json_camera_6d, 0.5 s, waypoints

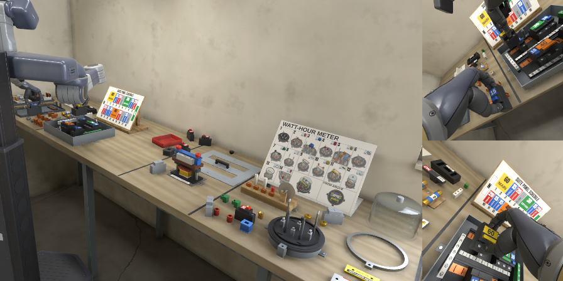R -782 -212 1874, -8 93 35, 63 -23 74, 39, tips 15 17 125, 24 70 126, 7 71 125, -10 43 56, -22 42 51. L -1010 -205 1805, -9 93 34, -63 22 -75, 39, tips 15 -16 125, 23 -70 125, 7 -70 126, -10 -43 56, -22 -42 51. Base. Camera 658, 9 -94 -34
{"right": {"position": [-0.782, -0.212, 1.874], "rotation": [-0.769, -0.285, 0.572, 0.634, -0.225, 0.740], "gripper": 0.039, "thumb": [0.015, 0.017, 0.125], "index": [0.024, 0.070, 0.126], "middle": [0.007, 0.071, 0.125], "ring": [-0.010, 0.043, 0.056], "little": [-0.022, 0.042, 0.051]}, "left": {"position": [-1.010, -0.205, 1.805], "rotation": [0.775, 0.282, -0.565, -0.625, 0.217, -0.750], "gripper": 0.039, "thumb": [0.015, -0.016, 0.125], "index": [0.023, -0.070, 0.125], "middle": [0.007, -0.070, 0.126], "ring": [-0.010, -0.043, 0.056], "little": [-0.022, -0.042, 0.051]}, "base": [0.000, 0.000, 0.000]}

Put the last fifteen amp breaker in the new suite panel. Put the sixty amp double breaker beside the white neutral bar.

{"right": {"position": [-0.788, -0.187, 1.883], "rotation": [-0.752, -0.291, 0.591, 0.655, -0.229, 0.720], "gripper": 0.024, "thumb": [0.018, 0.039, 0.120], "index": [0.022, 0.056, 0.123], "middle": [0.007, 0.063, 0.122], "ring": [-0.011, 0.042, 0.056], "little": [-0.022, 0.042, 0.051]}, "left": {"position": [-1.011, -0.206, 1.805], "rotation": [0.775, 0.282, -0.565, -0.625, 0.217, -0.750], "gripper": 0.024, "thumb": [0.016, -0.038, 0.120], "index": [0.022, -0.060, 0.123], "middle": [0.006, -0.058, 0.122], "ring": [-0.010, -0.043, 0.056], "little": [-0.021, -0.041, 0.051]}, "base": [0.000, 0.000, 0.000]}
